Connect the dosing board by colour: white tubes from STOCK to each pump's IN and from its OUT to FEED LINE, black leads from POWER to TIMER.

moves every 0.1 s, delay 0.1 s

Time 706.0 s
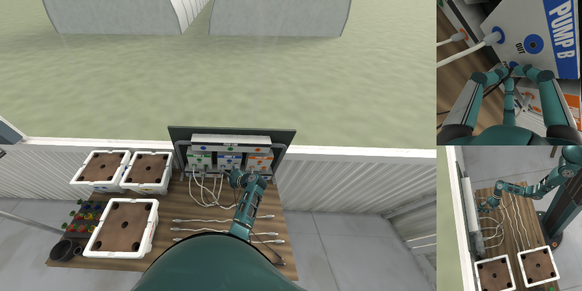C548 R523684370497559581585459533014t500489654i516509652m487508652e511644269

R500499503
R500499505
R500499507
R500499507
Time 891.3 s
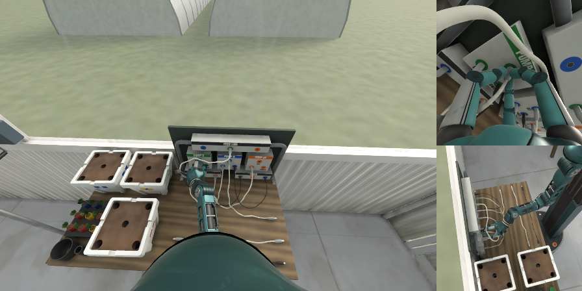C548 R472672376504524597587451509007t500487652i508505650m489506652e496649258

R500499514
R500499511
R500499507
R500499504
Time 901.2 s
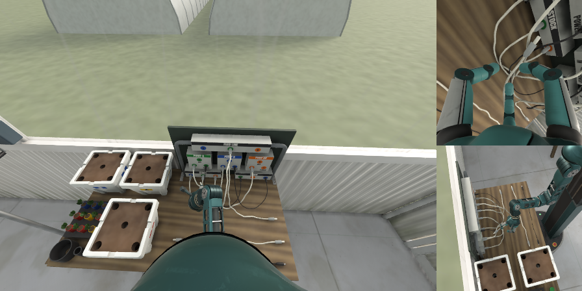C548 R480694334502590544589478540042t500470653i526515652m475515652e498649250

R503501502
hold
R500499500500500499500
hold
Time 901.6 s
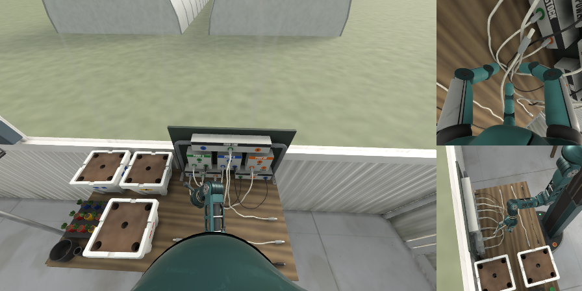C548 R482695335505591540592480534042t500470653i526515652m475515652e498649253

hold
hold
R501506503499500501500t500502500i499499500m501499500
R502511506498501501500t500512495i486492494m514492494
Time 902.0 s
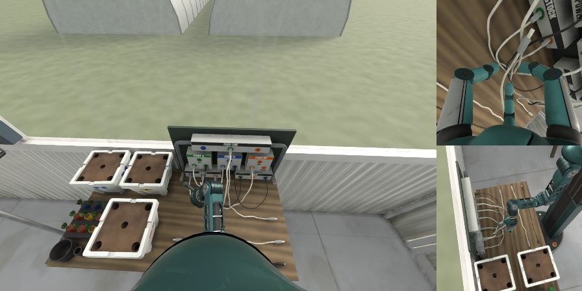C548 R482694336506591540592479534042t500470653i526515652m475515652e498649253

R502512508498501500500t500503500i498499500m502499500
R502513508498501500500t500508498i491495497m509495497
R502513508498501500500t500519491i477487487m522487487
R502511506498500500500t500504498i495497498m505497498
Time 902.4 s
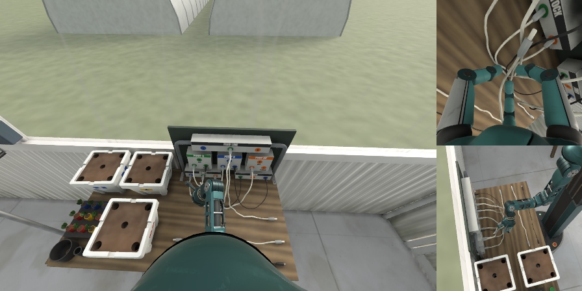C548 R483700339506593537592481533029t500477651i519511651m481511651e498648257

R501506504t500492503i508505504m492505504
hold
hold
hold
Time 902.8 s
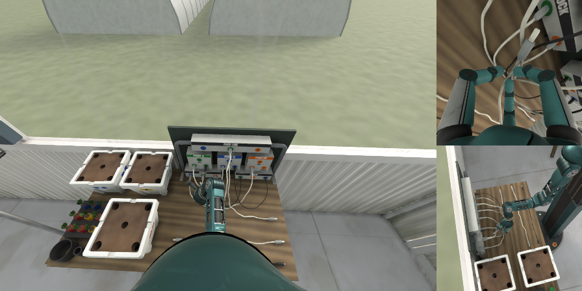C548 R483703340506593536592482534025t500477651i518510651m483510651e498648260

hold
hold
Rt500502500i499499500m501500500
Rt500505500i496498500m504498500
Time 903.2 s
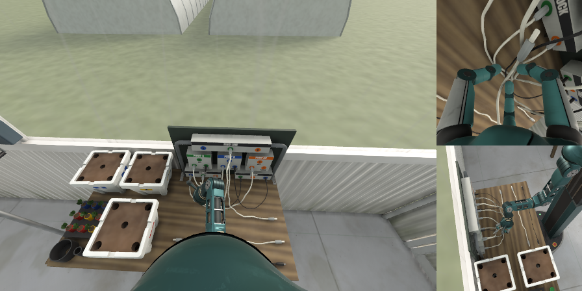C548 R483703340506593536592481534033t500475652i521512652m479512652e498648260

hold
Rt500505500i496498500m504498500
Rt500505500i496498500m504498500
Rt500505500i496498500m504498500
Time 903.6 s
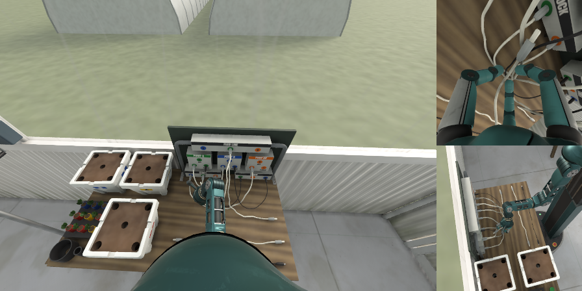C548 R483703340506593536592481534025t500480652i518510652m482510652e498648260

Rt500505500i496498500m504498500
Rt500505500i496498500m504498500
Rt500505500i496498500m504498500
Rt500505500i496498500m504498500
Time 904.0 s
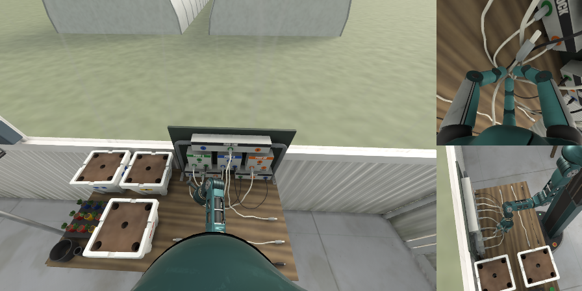C548 R483703340506593536592481534014t500486652i514508652m486508652e498648260

Rt500505500i495497500m504498500
Rt500506500m505497500
Rt500507499i493496499m506497499
Rt500508499i492496499m507496499
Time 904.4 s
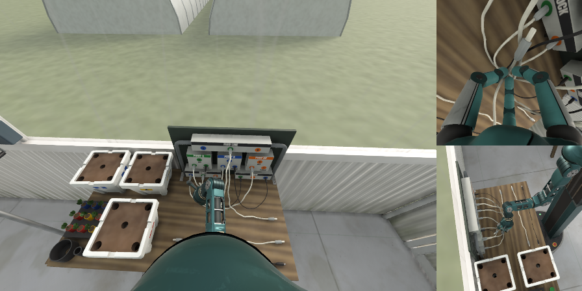C548 R483703340506593536592481534009t500489654i512507654m488507654e498648260

Rt500503498i496498498m508495498
Rt500511495i489493494m511494494
Rt500518491i480489488m519489488
Rt500524487i474485482m526485481
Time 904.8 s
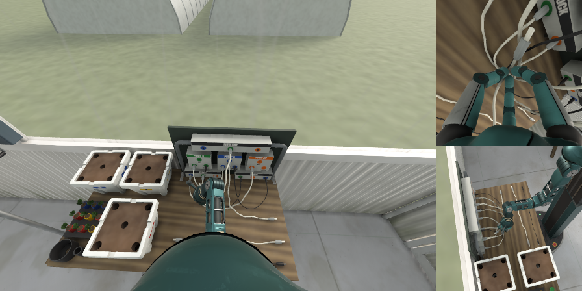C548 R483703340506593536592482534007t500489655i511506655m489506655e498648260

Rm525486482
hold
hold
hold
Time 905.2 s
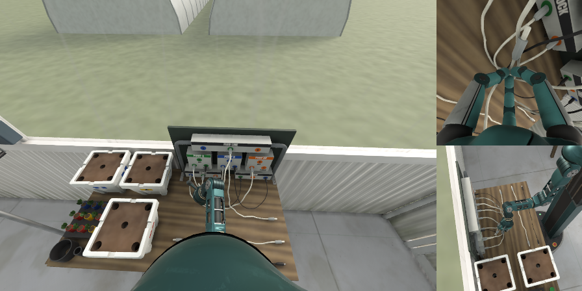C548 R483703340506593536592482534004t500491654i510506654m490506654e498648260

R498500492499496500500
R495499485498491500500
R494498482497489500500
R494498483498489500500
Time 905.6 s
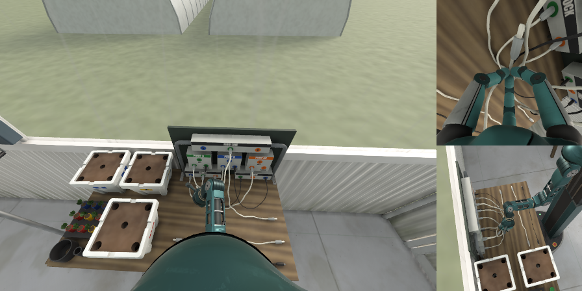C548 R482703337503594535590482540004t500492654i510506654m490505654e498648258

R495499483498490500500
R495498485497491500500
R497498491498494501500
R499500496
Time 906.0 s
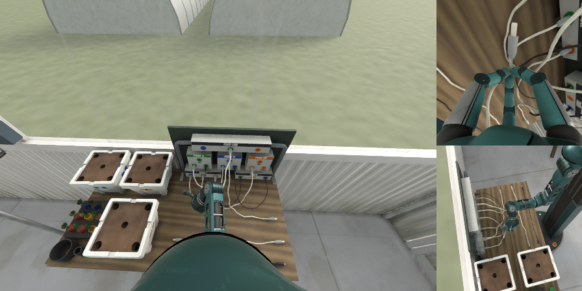C548 R480702330498595531583484554004t500492654i510506654m491505654e498649255

hold
hold
hold
hold
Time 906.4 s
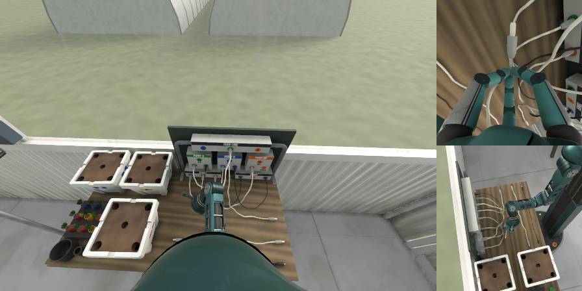C548 R479702329497595531582485555004t500492654i510506654m491505654e498649255

hold
R498504498499492499500
R496509496498484499500
R495510496497481499500
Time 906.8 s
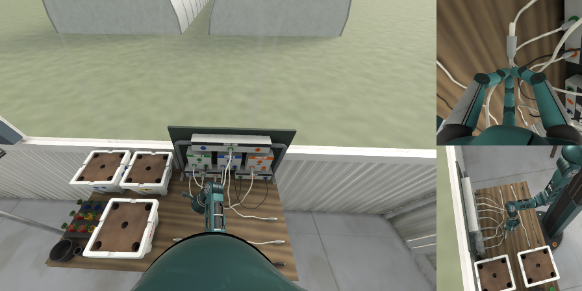C548 R479703328496595530579484559004t500492654i510506654m491505654e498649256

R496510496497481499500
R496511496498481498500
R495510495498482498500
R495511495497482499500
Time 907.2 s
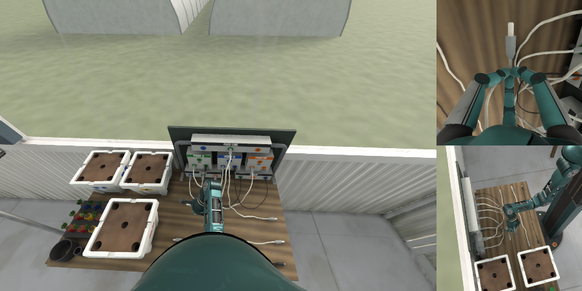C548 R477707326490596525558486580004t500492654i510506654m491505654e497648260

R497509497498487499500
hold
Rm524486483
hold
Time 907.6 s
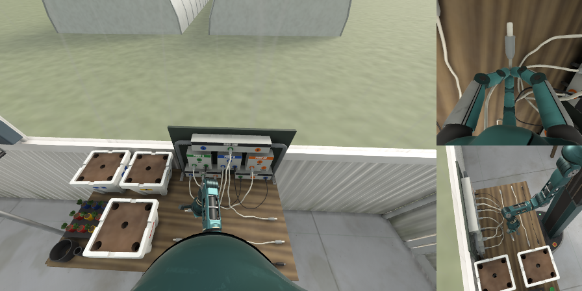C548 R475711325487597520542487590004t500492654i510506654m491505654e497647264

hold
R497511498499502500500
R494522496499504500500
R494526495498505500500
R494526495498505500500
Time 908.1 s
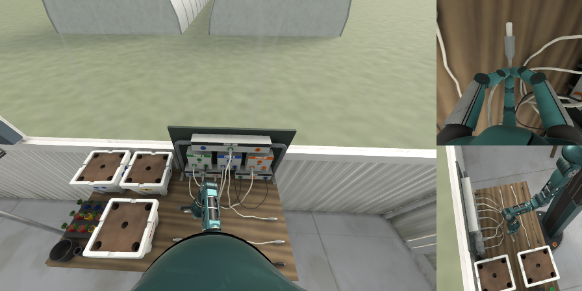C548 R474716324488597519545488589003t500492654i510506654m491505654e496647264

R494524496499505499500
R495522496499505499500
R497514497499503500500
R499507498
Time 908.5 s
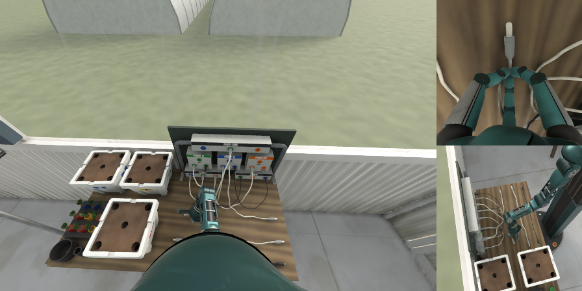C548 R472726322491598518551489585003t500492654i510506654m491505654e495646266

R499503498
hold
hold
hold
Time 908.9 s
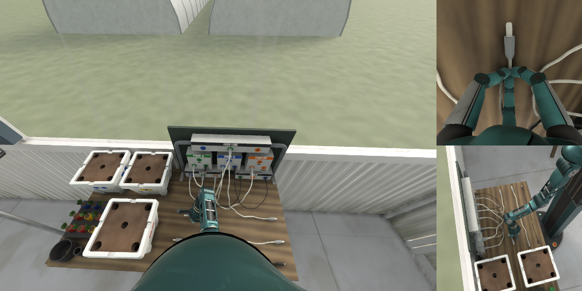C548 R471728322491598517551490585003t500492654i510506654m491505654e495646266

hold
Rt500518489i479488485m521488485
Rt500503495i492495493m507496493
Rt500487498i508505498m492505498
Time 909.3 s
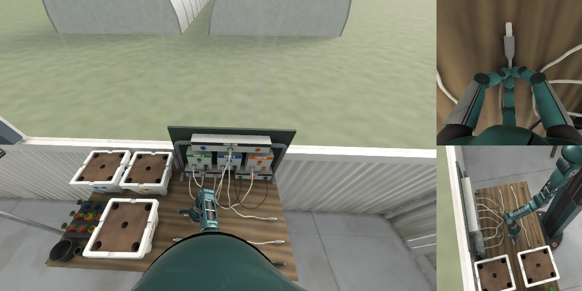C548 R471728322491598517551490585003t500492654i510506654m491505654e495646267

Rt500481499i514508499m486508499
Rt500481500i516509500m483510501
Rt500489500i510506501
Rt500494500i504502500m495503500
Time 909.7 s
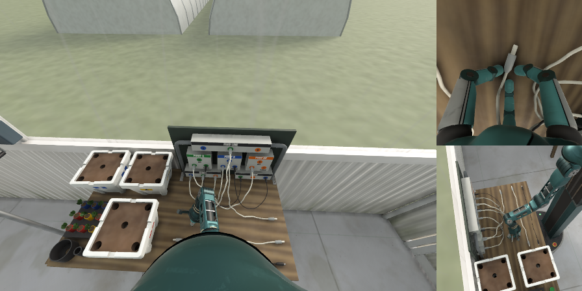C548 R471728322491598517552490585030t500476652i520512652m480512652e495646266

Rm499500500
Rt500500499i497498499m502499500
Rt500510497i486492494m513492495
Rt500521492i475485486m525486487
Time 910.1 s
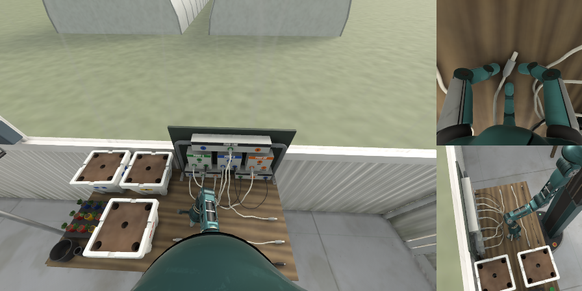C548 R471728322491598517552490585039t500471652i524514652m476514652e495646266

Rt500528487i468482478m532481478
R500494500t500492503i511507505m490506504
R500484499502500501500t500483507i521512510m482511509
R500476499503500502500t500482508i519511510m483510509
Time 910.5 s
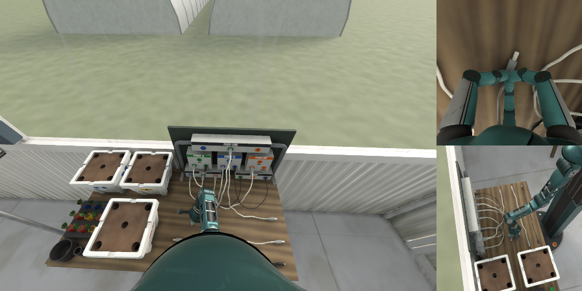C548 R471727322491598517552490585000t500490645i506503643m493504644e495646265

R501474499503500502500t500493502i509505503
R500480500
R500490500t500501500
R500497500500500500500
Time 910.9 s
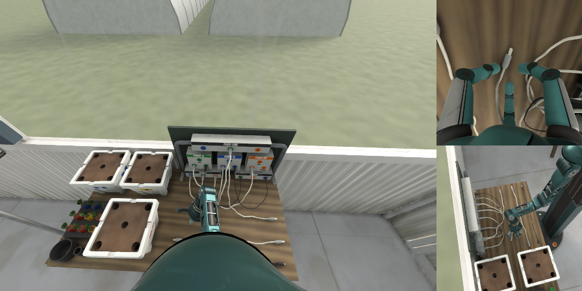C548 R471717322488597521552488584038t500472652i524514652m477514653e496648260

R500500501
hold
R500500500
hold
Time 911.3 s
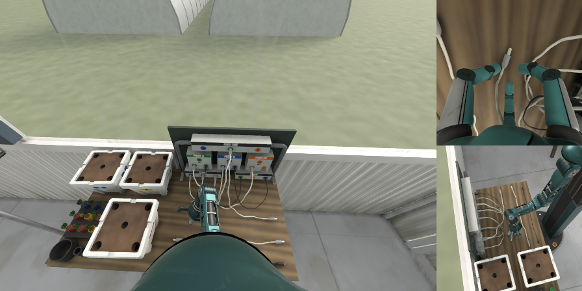C548 R471716322488597521552488584038t500473653i524514652m476514653e496648260

hold
hold
R500491500502503500500t500506500i496498501m505497500
R500481499504505500500
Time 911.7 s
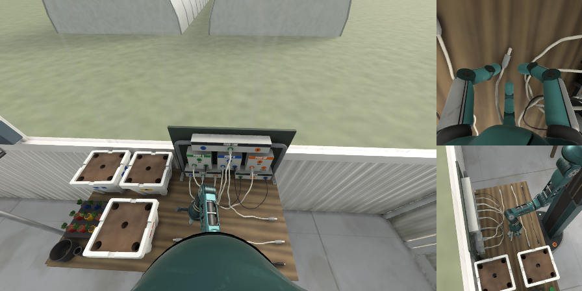C548 R471716322488597522553488584038t500473653i524514652m476514653e496648260

R501470497508505501500i496498500
R503464497511504502500t500505498i494497497m506497497
R506472496512499504500t500501500i497498500m502499500
R507485496512492505500
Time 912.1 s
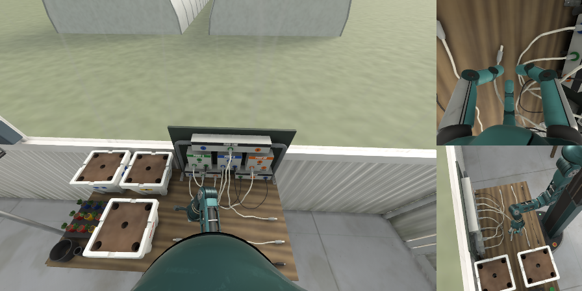C548 R472702321488593535558478578024t500480652i518510652m483510652e498649251

R507495496511487505500i500500501
R507501496509486505500
R507504496509486506500
R507505495509486506500
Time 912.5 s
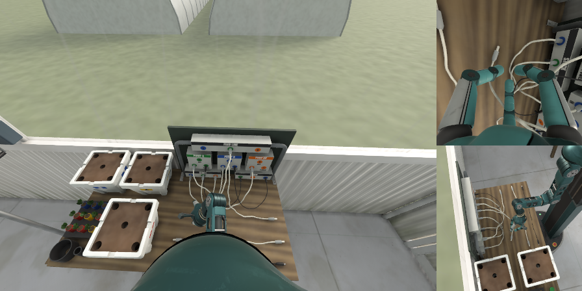C548 R475700319473585545545470584024t500479653i517510653m482510653e499649243

R508506495509486506500
R508506495509487506500
R507506494509487506500
R507507494509486505500
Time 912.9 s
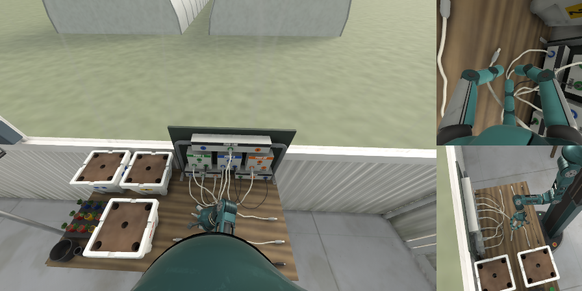C548 R478702317455575549531462587024t500479653i517510652m483510653e498649240

R507509494509486505500
R507512494509487506500
R507517494507489505500
R505521495505491504500
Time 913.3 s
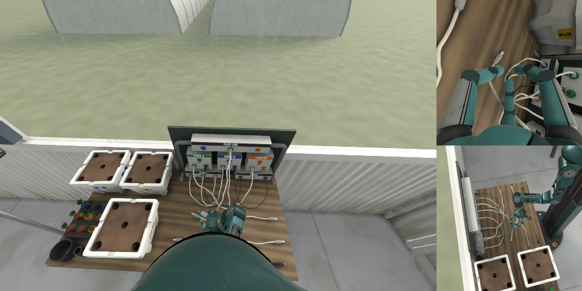C548 R481707314439563547517452586024t500479653i517510652m483510653e498649241

R502520497503495502500
R501515499502498501500
R500508499
hold
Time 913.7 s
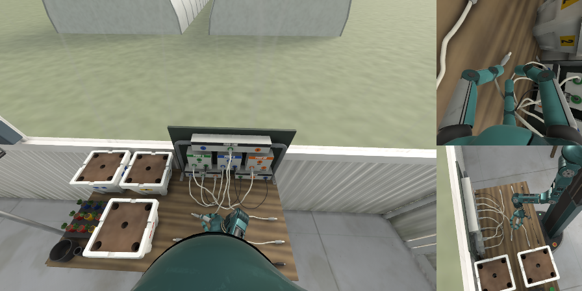C548 R481714313433559546513448585024t500479653i517510652m483510653e499649244

R500500500
hold
hold
R491502509496498501500
R482504518493495502500
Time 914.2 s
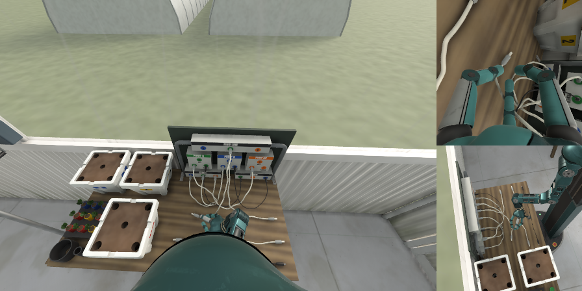C548 R481715314433559545513449585024t500479653i517510652m483510653e499649244

R479505521492494503500
R480506519492495503500
R486510512495497502500
R493514505
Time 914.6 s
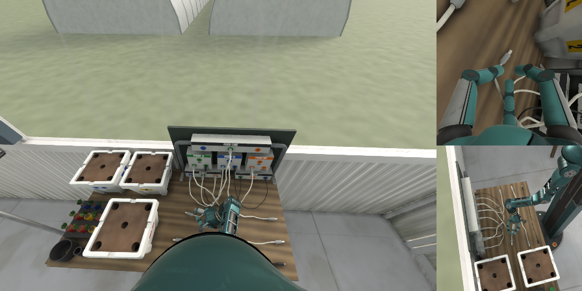C548 R473717321428561534508459591024t500479653i517510652m483510653e502648258

R496515501
R497515500500500500500
R498515501
R499514501
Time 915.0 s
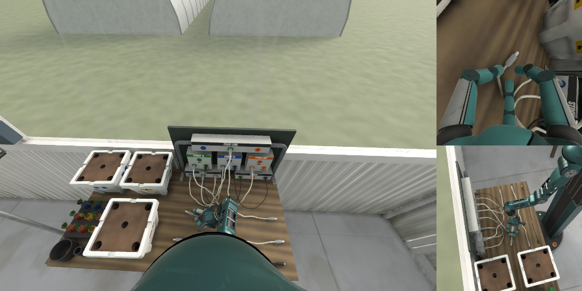C548 R470724323427560532507460591024t500479653i517510652m483510653e503647265

R500511500
R500508499
hold
hold
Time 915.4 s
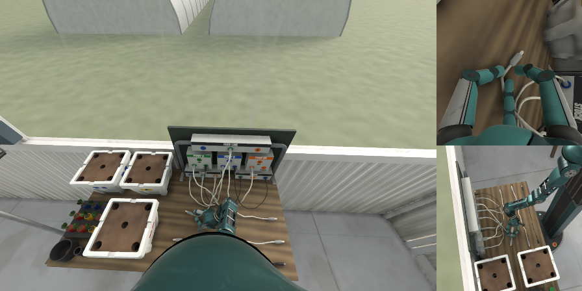C548 R470727323427560533507460591022t500481652i517510652m483510652e503645269

R499504499
Rm499500500
Rt500499501m509495500
Rt500508501m519489492
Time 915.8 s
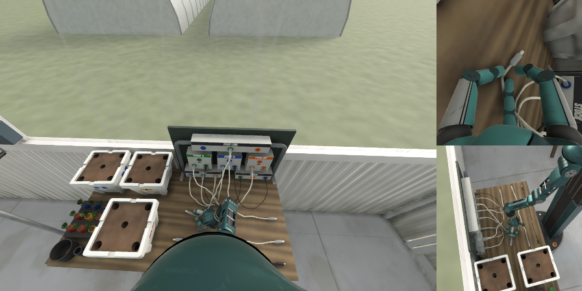C548 R470727323427560532507460591022t500482652i517510652m483510652e503645269

Rt500523494
hold
hold
hold
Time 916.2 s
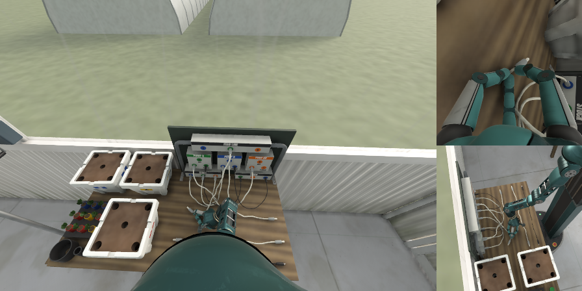C548 R470728322427561532507460591005t500492652i517510652m496502648e504645269

hold
hold
hold
hold
R500500500t500488500i498499500m487508505
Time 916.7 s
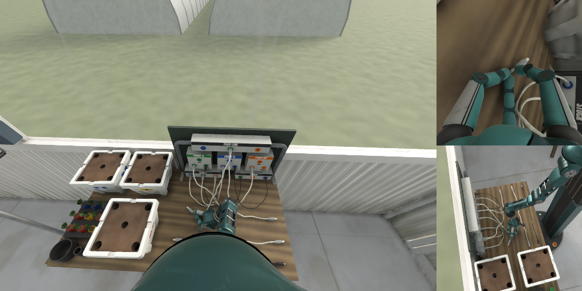C548 R470728323427561532507460591005t500493652i517510652m496502648e504645269

R500499500t500483500i499500500m482511505
Rm480512506
R500500500t500491501i501500500m481511505
R501499500t500495501m482510505
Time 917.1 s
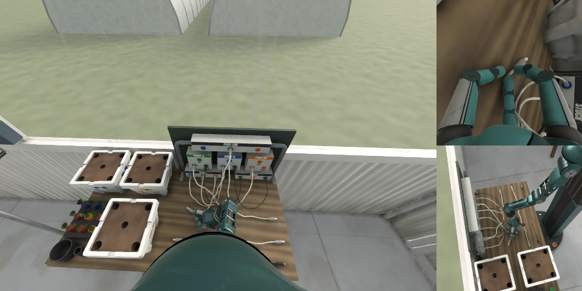C548 R470728323427560532507460591017t500481651i517510653m489506650e504645269

R501496500m483510505
R501494501t500500501m484509505
R500493501t500503500
R497494502500503500500
